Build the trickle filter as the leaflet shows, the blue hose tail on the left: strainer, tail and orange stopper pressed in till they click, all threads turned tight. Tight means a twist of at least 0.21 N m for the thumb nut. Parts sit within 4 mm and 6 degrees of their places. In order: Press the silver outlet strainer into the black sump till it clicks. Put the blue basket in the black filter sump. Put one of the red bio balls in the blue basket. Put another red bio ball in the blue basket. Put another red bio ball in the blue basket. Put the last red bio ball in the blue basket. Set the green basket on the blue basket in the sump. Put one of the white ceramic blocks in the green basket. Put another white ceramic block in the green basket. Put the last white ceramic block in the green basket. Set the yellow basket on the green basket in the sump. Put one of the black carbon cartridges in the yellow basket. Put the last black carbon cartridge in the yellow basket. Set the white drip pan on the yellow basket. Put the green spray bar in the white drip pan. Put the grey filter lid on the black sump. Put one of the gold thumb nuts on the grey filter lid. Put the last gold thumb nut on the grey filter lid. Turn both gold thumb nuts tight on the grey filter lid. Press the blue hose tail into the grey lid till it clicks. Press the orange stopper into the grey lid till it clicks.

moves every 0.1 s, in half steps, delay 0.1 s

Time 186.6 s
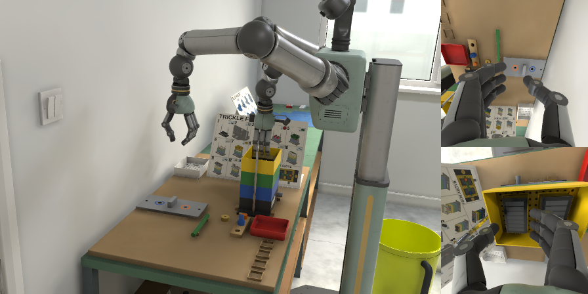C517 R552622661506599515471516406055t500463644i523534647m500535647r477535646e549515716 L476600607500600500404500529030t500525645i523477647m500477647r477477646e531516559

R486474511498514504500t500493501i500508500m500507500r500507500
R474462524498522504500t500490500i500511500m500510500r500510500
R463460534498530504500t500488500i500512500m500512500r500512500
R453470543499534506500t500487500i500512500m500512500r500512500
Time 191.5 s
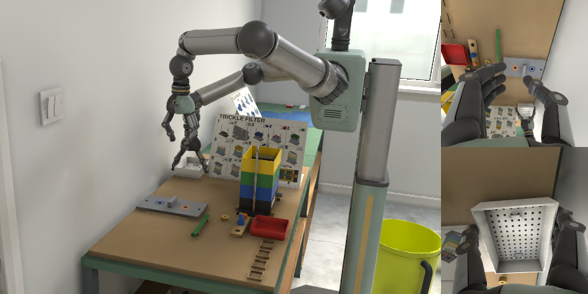C517 R478669727499600499404500527126t500426646i523572647m500572647r477572647e544563742 L476600607500600500404500529030t500525645i523477647m500477647r477477646e531516559

Rt500507501i500500501m500501500r500501500
Rt500515504i500494502m500494502r500494502
Rt500532505i500485504m500485504r500485504
Rt500545502i500475504m500475504r500475504
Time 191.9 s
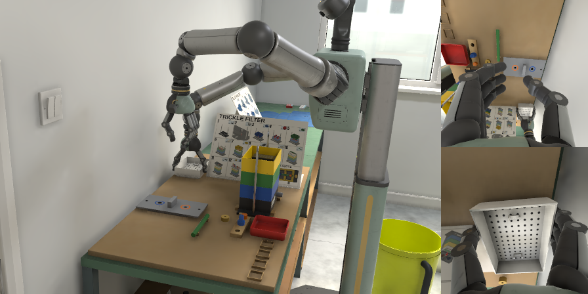C517 R478669727499600499404500527117t500433647i523568648m500568648r477568647e544563742 L476600607500600500404500529030t500525645i523477647m500477647r477477646e531516559

Rm500477504r500477504
R504490502t500545500i500475503m500475503r500475503
R504474502499496502500
R504452502499488502500
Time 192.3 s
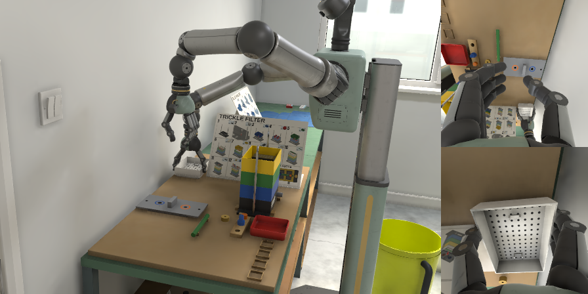C517 R478669727500600499404500526114t500435647i523567648m500567648r477567648e544563742 L476600607500600500404500529030t500525645i523477647m500477647r477477646e531516559

R504432502500476500500
R508426497500468500500
R515426491500466500500
R520430485500464500500
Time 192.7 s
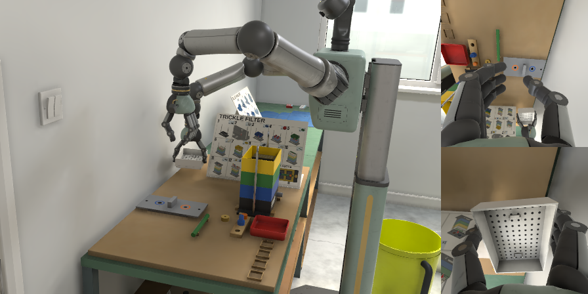C517 R478656727499600499401499511114t500435647i523567648m500567647r477567647e545554747 L476600608500600500404500529030t500525645i523477647m500477647r477477646e531516559

R523438482500464500500e506446507
R525440478500466500500
R527440477500464500500
R527444477501464498500
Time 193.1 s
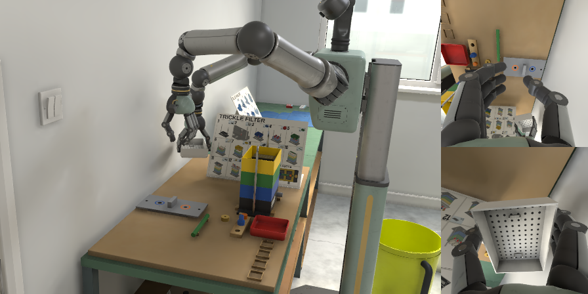C517 R482642723499600499401498484114t500435647i523567648m500567647r477567647e547541751 L476600607500600500404500529030t500525645i523477647m500477647r477477646e531516559

R528446475501466498500
R529446473500466500500
R529444473500464500500
R528444475500464500500
